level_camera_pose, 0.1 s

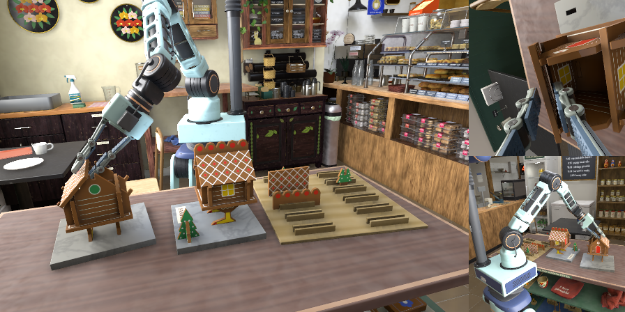R -348 233 657, -64 71 -28, 65 70 29, 22. Base. Camera 427, -1 31 95, 100 4 0
R413558414436571472565570529022 B500500500

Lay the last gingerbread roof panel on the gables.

R414557415
